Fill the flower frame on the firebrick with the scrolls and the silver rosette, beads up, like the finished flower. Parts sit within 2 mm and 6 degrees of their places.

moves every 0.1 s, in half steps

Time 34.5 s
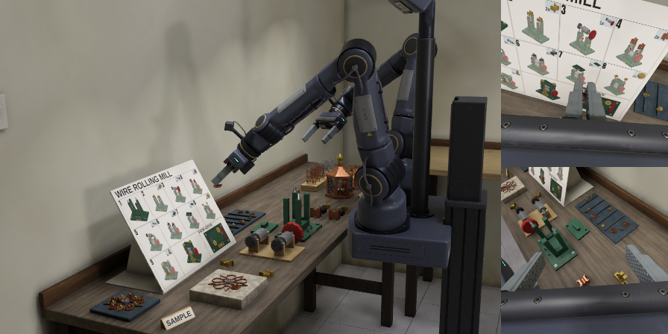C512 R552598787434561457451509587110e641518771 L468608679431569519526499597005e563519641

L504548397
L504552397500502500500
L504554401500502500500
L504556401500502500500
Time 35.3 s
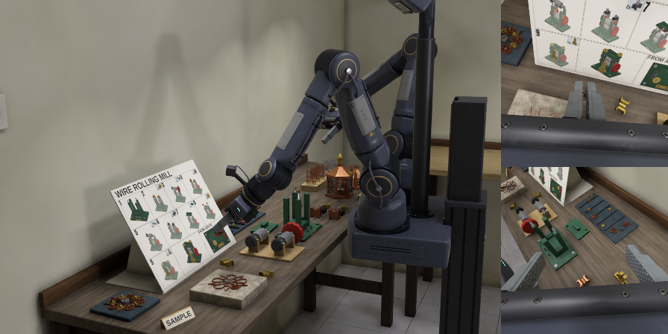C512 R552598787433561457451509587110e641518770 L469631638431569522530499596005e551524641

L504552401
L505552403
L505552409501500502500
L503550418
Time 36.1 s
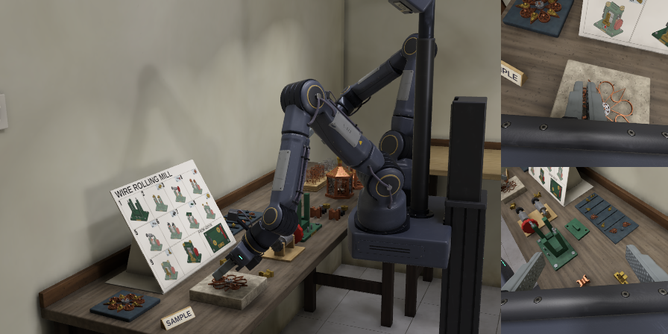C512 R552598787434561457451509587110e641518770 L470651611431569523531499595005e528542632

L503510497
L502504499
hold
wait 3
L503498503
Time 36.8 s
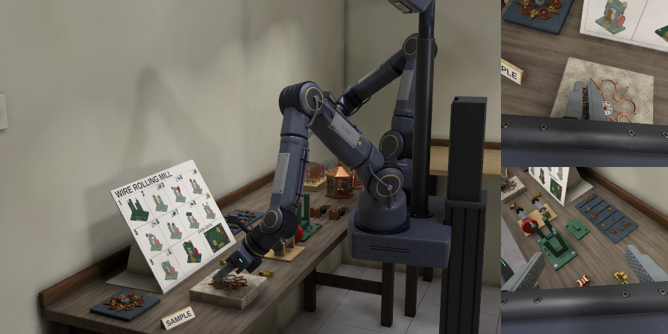C512 R552598787434561457451509587110e641518770 L470652610431569522530500595005e527543632

hold
L503496503
hold
hold
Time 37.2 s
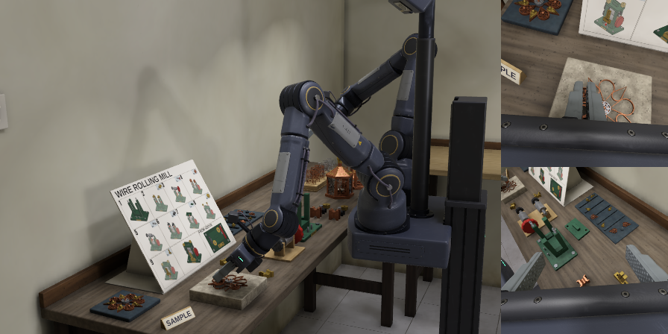C512 R552598787434561457451509587110e641518770 L470652611431569522530500595005e528543632

hold
L502502499
L502506499500502500500
L501508502
L501508502
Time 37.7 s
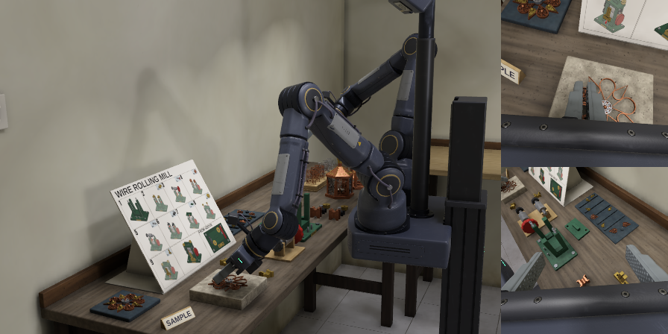C512 R552598787434561457451509587110e641518770 L470653611431569523531500595005e527544631

L503506501
L502506499
L502504499
hold
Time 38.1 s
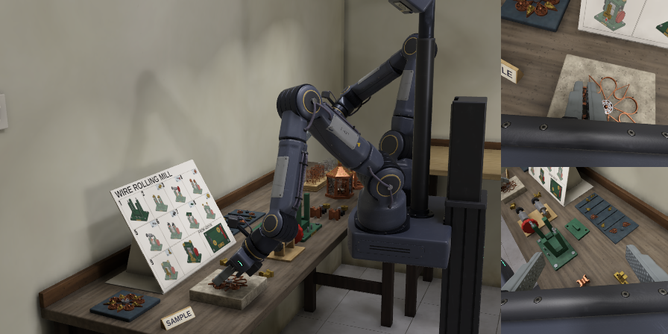C512 R552598787434561457451509587110e641518770 L470655611431569523531499595005e526545631

L502498499
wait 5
L503498501500500500510
L503498501500500500507
hold
hold
hold
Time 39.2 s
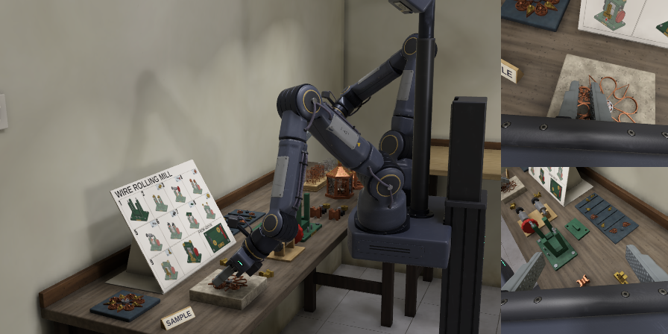C512 R552598787434561457451509587110e641518770 L470655611432569523531499595014e526545631

hold
hold
hold
L503488501
L504476505
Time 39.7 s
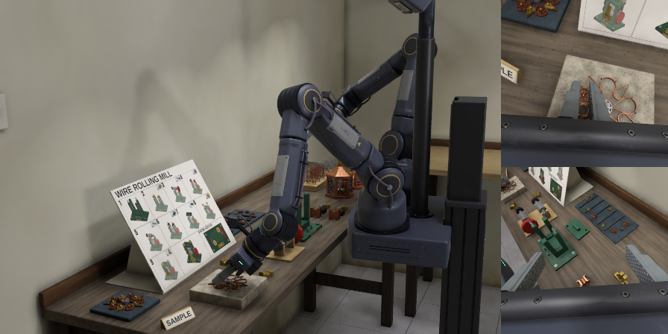C512 R552598787434561457451509587110e641518770 L470654611432569523531499595012e526544631

L503464522498504501500
L500460542497508499500
L496460567495512498500
L492464587493514498500
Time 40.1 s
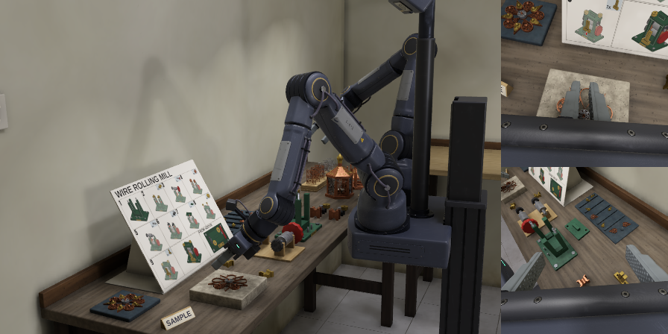C512 R552598787434561457451509587110e641518770 L470646621434570525537502593012e532537635

L490468601491516499500
L492470604491518499500
L493472608491520499500
L497474607489522499500
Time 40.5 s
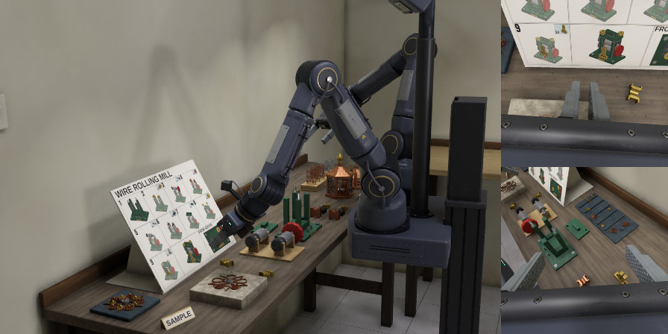C512 R552598787434561457451509587110e641518770 L467640643438573529549507587012e539530642

L499476608489522499500
L501476608489522499500
L503476611489522499500
L506476610490522501500e516486533
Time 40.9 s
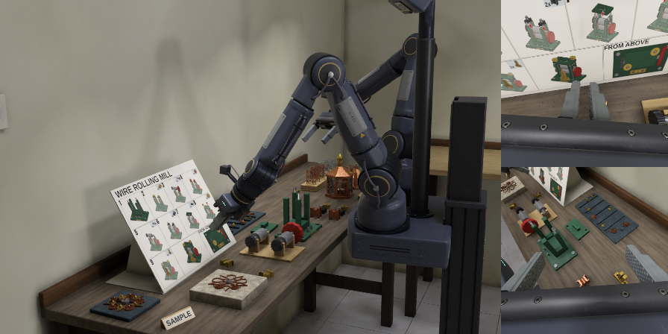C512 R552598787434561457451509587110e641518770 L467636666443576532562514577012e543526647

L512478608490524501500
L516480609488524502500
L520484605488522502500
L525486610490524501500
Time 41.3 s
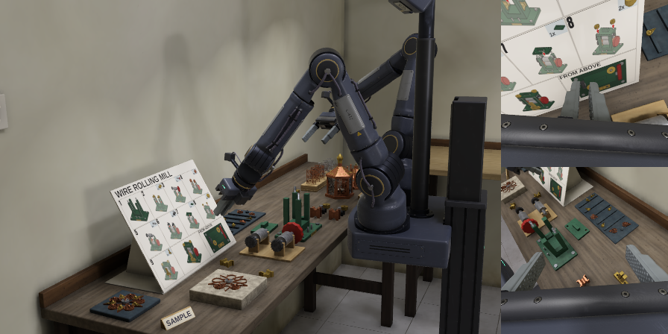C512 R552598787434561457451509587110e641518770 L470632686447578535572520566012e546524654

L528492607490522501500
L532496605491522503500
L536502604489522504500
L539508601491522503500
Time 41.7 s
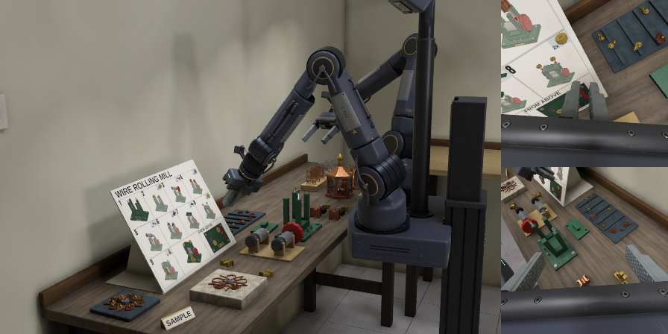C512 R552598787434561457451509587110e641518770 L477632711452580537583527550012e547523665

L544514601491522505500
L544518597491520505500
L546522596491520505500
L546526596491520505500
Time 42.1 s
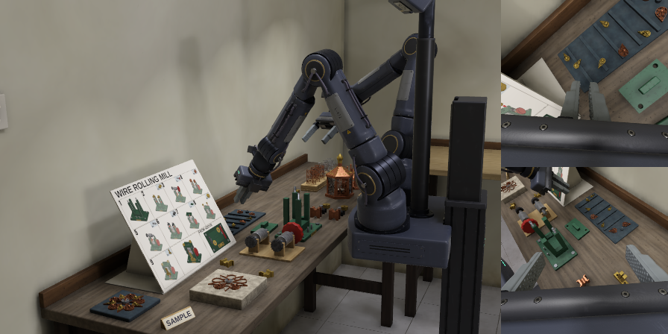C512 R553598787433561457451509587110e641518770 L486636732455581538588532535012e546525676

L543530589493518505500
L540530579495516504500
L536528566497514503500
L528526550497510503500
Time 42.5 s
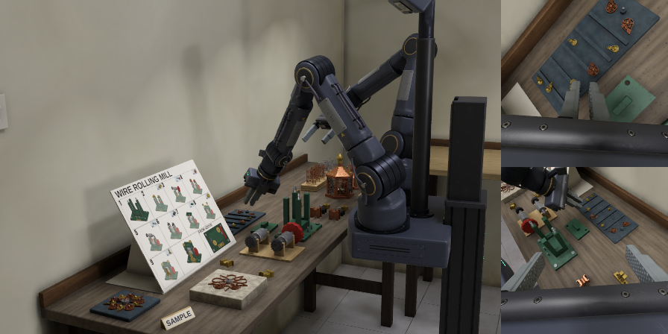C512 R553598788433561457451509587110e641518770 L493643747457581540590536524012e542530685

L517520532
L509514520500502500500
L503508508
hold
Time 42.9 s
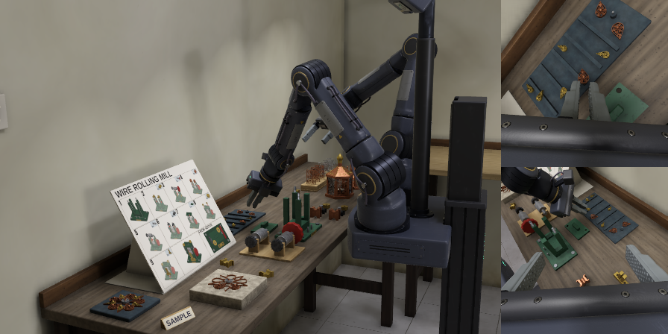C512 R553598788433561457451509587110e641518770 L495646751457581540590536523012e540533689

hold
hold
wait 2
L500498494
hold
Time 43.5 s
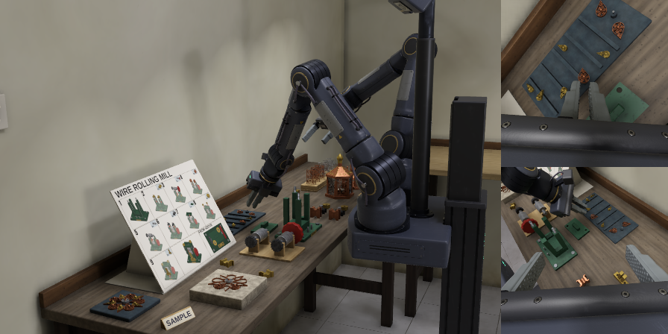C512 R553598788433561457451509587110e641518770 L495646751457581540590536523012e539533688

L501500496
hold
hold
L492518507
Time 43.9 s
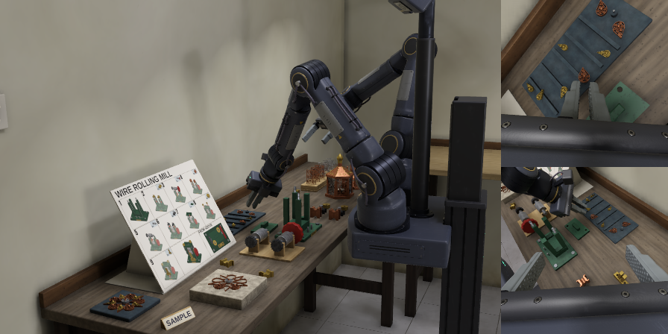C512 R553598787433561457451509587110e641518770 L494646751457581540590536523012e539533688

L481538517498500501500
L476548523
L478544522
L482536517
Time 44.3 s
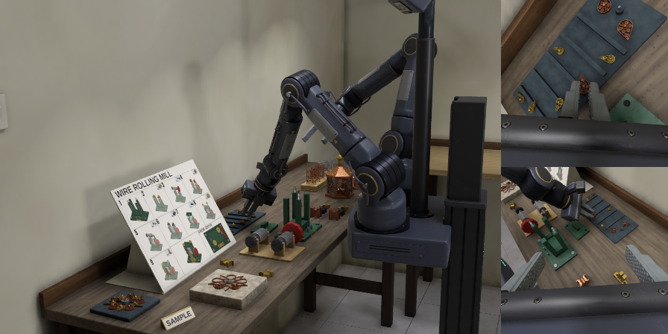C512 R552598788433561457451509587110e641518770 L490656755457582539590537522012e533541693

L485526512
L491516510
L495510504
L498504501
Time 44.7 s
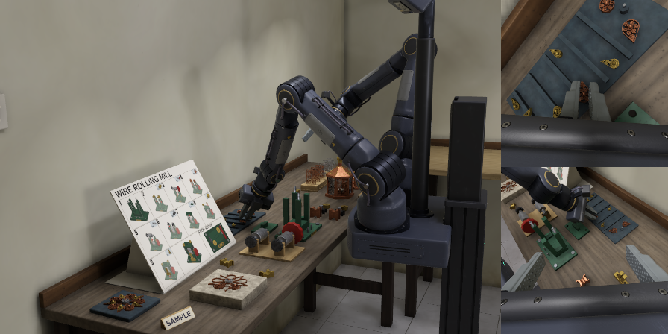C512 R553598788433561457451509587110e641518770 L488660757457582539590537522012e529545695

hold
L502498499
hold
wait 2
L501498497501500502497
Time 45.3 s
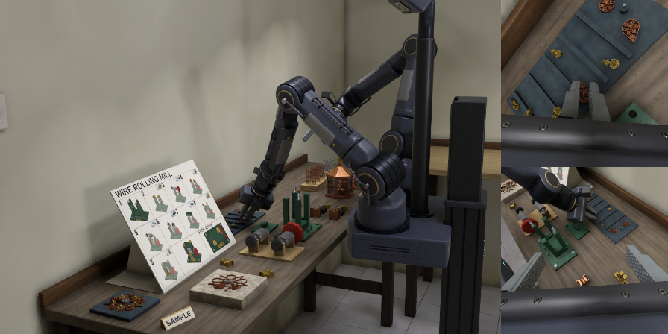C512 R553598788433561457451509587110e641518770 L488659757457581539590537522012e529546695

hold
L501498497500500500500
hold
L499498498500500500497
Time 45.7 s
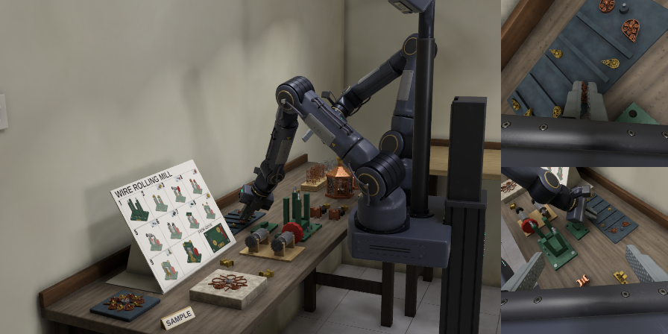C512 R553598788433561457451509587110e641518770 L488659757457581539590537522008e529546695

hold
L502500499
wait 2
L501498497500500500506
hold
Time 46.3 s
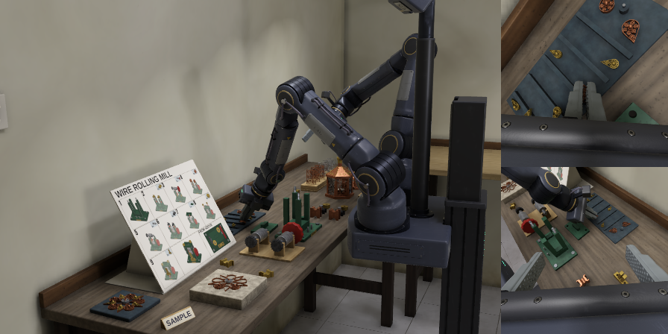C512 R553598788433561457451509587110e641518770 L488659757457581539590537522005e529546695

hold
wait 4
L502488499
L501474502
L498454501502496499500
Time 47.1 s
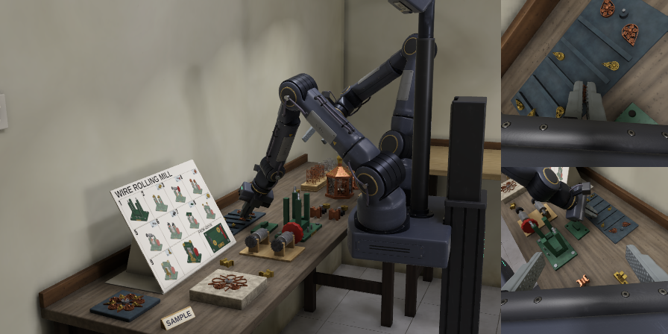C512 R552598787434561457451509587110e641518770 L488656758457581539590537522005e531544696

L492442496504492499500
L485434488504490499500e547460494
L481434483506490498500
L479430471506488498500
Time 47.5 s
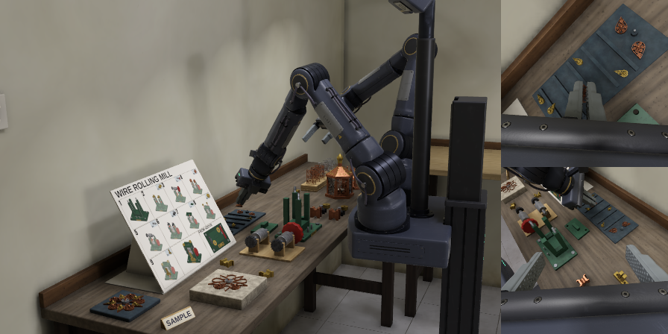C512 R553598788433561456451509587110e641518770 L485644756455581539589535529005e539536693

L475424453508486497500
L472418438508484497500
L471422421510482499500
L471430411510480499500
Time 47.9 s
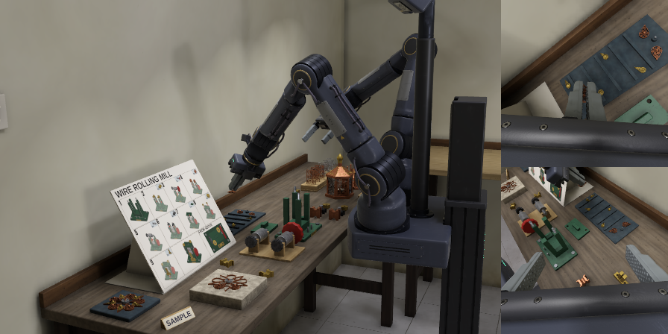C512 R553598787434561456451509587110e641518770 L479627742452579538585532543005e538529673

L477446402510480499500
L479458395510478499500
L483470390510478499500
L485476384510478499500
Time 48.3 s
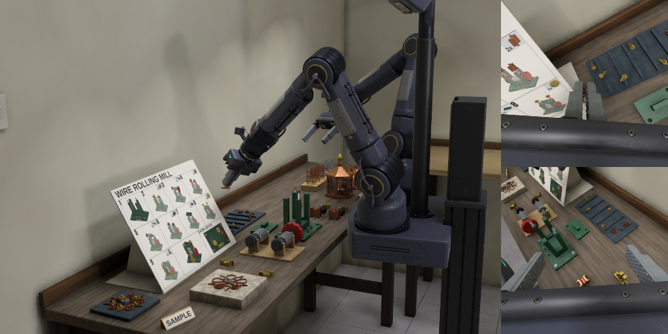C512 R553598787434561456451509587110e641518770 L475619724447577536579528555005e545524656

L489484383510478499500
L492488384511478501500
L494494386511476501500
L495498383511476501500
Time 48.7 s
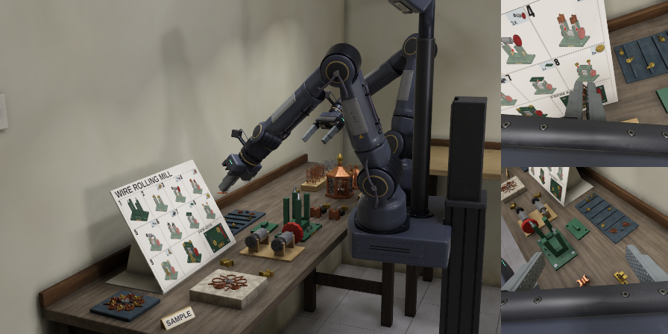C512 R553598787434561457451509587110e641518770 L473617697441574533567522571005e554522644

L499502386511478502500
L500504384511478502500
L501506387511478502500e529502460
L501510392510478503500e522506461
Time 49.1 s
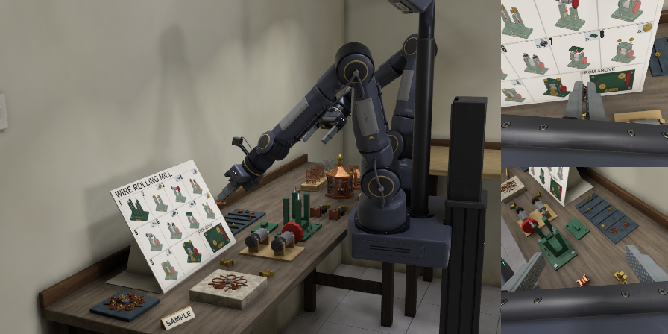C512 R552598787434561457451509587110e641518770 L473618673435570529555517582005e561521636

L502514389510478503500e519504470
L505518386510478503500
L511524384511478502500
L511528386510478505500
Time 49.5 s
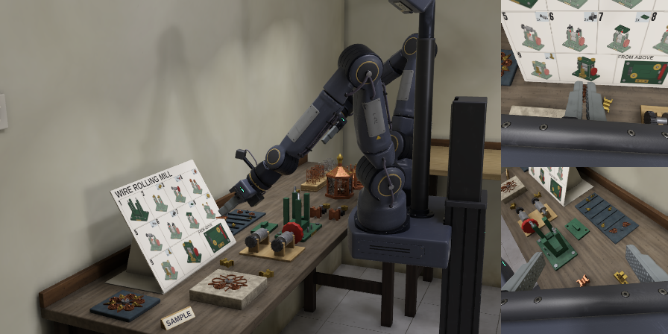C512 R553598787434561457451509587110e641518770 L474623651429567524541511591005e564522631

L514534389508480506500
L520540393508480504500
L527552400508480504500
L532560409508480506500
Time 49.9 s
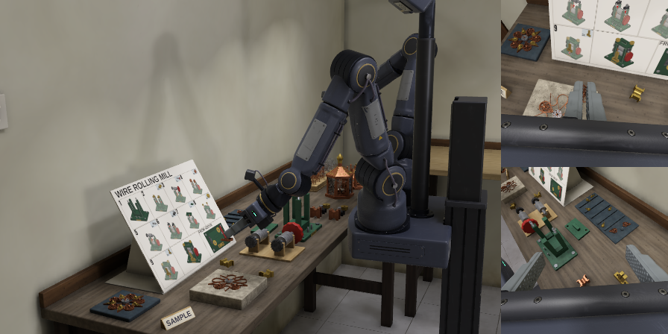C512 R553598787433561457451509587110e641518770 L477630632425563518529507595005e559525628

L533570425508482506500
L533572444506484504500
L529570462505486502500
L521558480503490503500
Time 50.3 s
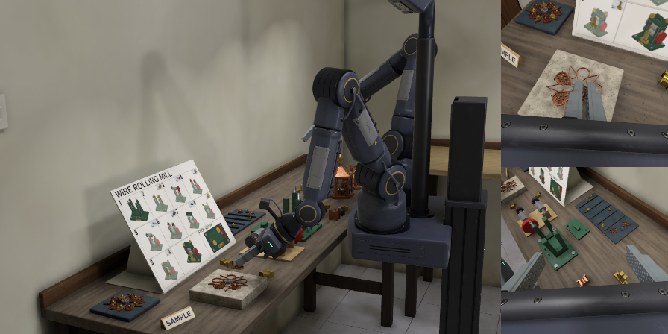C512 R552598787434561457451509587110e641518770 L484647619421560512517503599005e547534620

L512542492
L508528497
hold
L502504499
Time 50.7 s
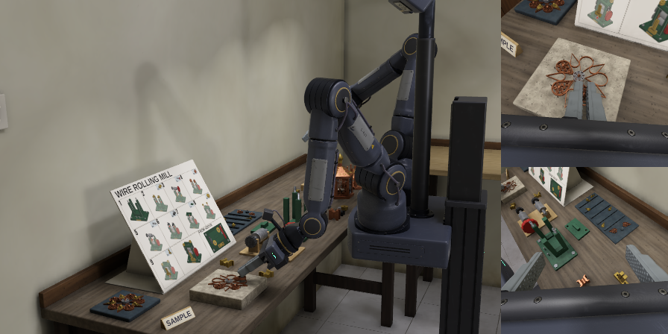C512 R552598787434561457451509587110e641518770 L486652618420559511516503599005e542540617

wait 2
L501498502
hold
L501500502504500501500
L503504501508500499500
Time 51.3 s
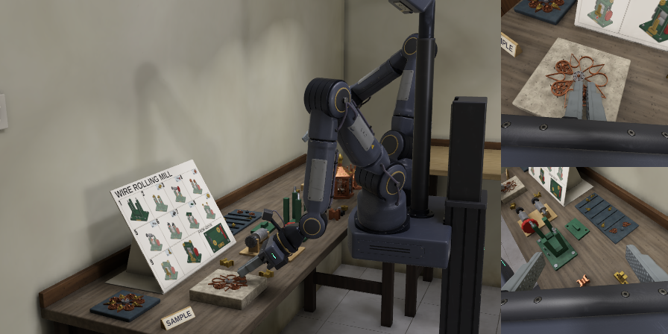C512 R552598787434561457451509587110e641518770 L485652618420559511516503599005e541540617

L502508499511502501500
L502508499
L500508500
L501508502
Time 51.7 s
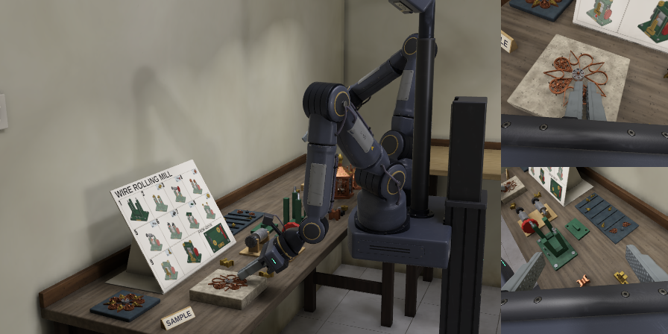C512 R552598787434561457451509587110e641518770 L485654618420558515517497599005e540542615

L503506501
L502498499
hold
hold
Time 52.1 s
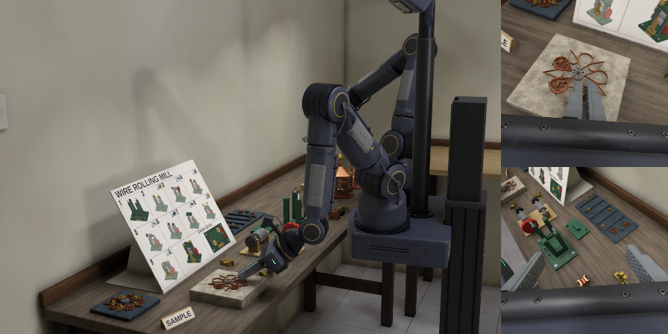C512 R552598787434561457451509587110e641518770 L485654618420558515517497599005e540542615

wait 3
L503498501500500500510
L503500501500500500507
hold
hold
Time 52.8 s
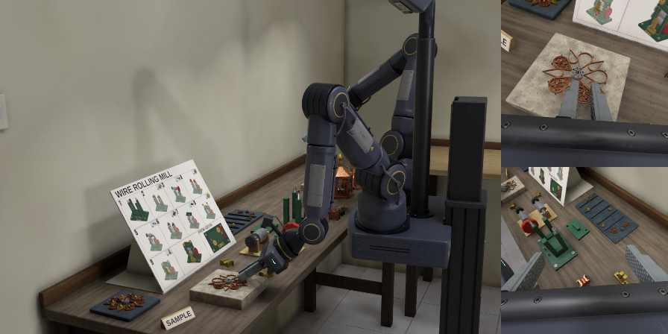C512 R552598787434561457451509587110e641518770 L485655618420559515517497599012e540542615

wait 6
L503498501
L503498503
hold
hold
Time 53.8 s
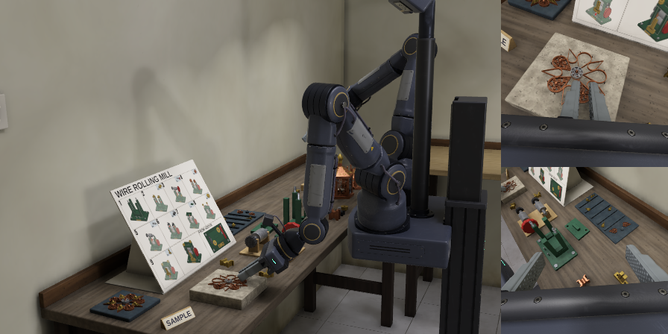C512 R552598787434561457451509587110e641518770 L486655618420559515516497599012e540542615

L500498500
L500496500
L503488501
L504474501
L501456504500502500500
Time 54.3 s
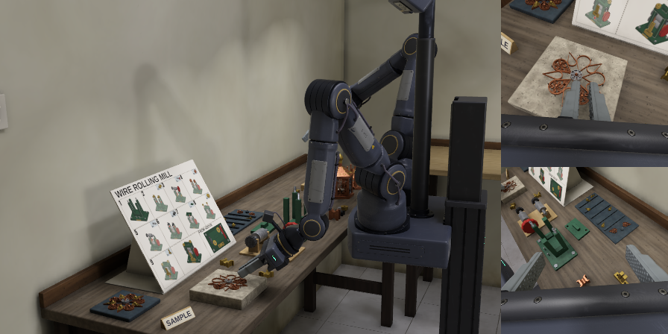C512 R552598787434561457451509587110e641518770 L486651618420559515516497599012e542540616

L496440508500506500500
L490422520499512498500
L485412531499516498500
L482404544499518498500
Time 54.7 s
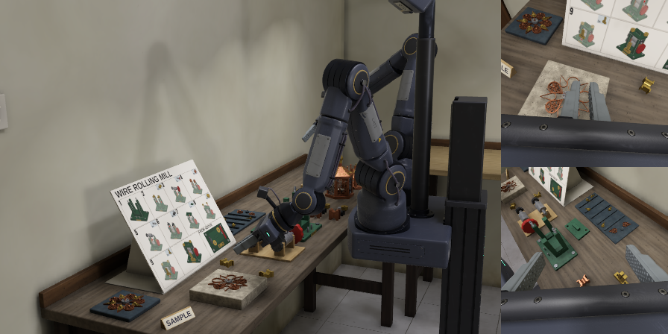C512 R552598787434561457451509587110e641518770 L483635623423560522525497597012e553529623

L480406558499518498500
L479418575499520498500
L480432589499522498500
L485450603499522498500
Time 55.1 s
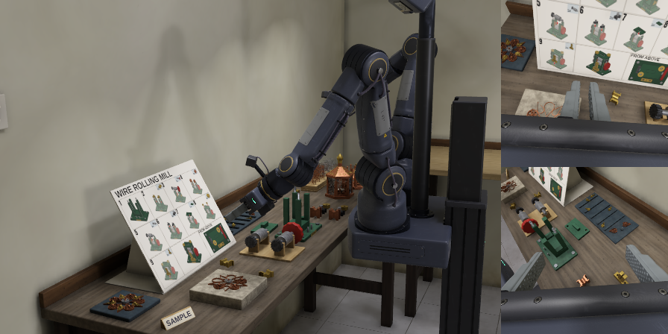C512 R553598787434561457451509587110e641518770 L478619639427561532539498592012e567522630

L490464611499522498500
L495482620499524498500
L499494619497524499500
L503506618497524497500
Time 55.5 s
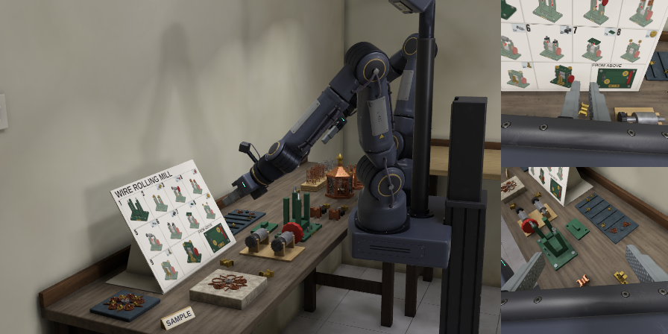C512 R552598787433561457451509587110e641518770 L477616664435563542553499585012e568521632

L505512617499524498500
L505518619499526498500
L506522616497526499500
L508524614497524499500
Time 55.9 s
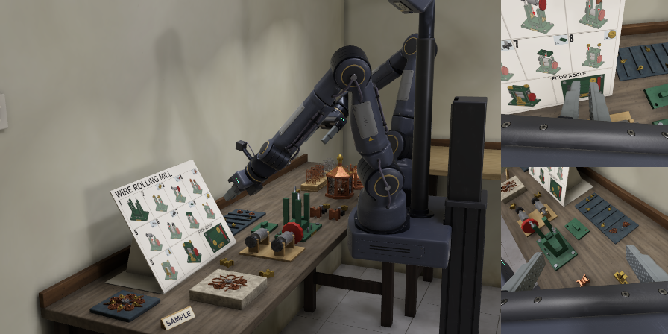C512 R552598787433561457451509587110e641518770 L478620688444564552568499574012e558523633

L512526614497524499500
L513528612497524499500
L513530610499524498500
L515532611499524498500
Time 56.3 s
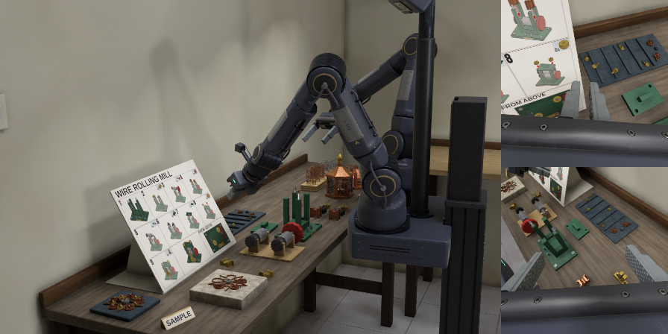C512 R552598787433561457451509587110e641518770 L480627712455566560579499561012e544528638

L517534610497524499500
L518534608497524499500
L520534607498524501500
L522534607498522501500
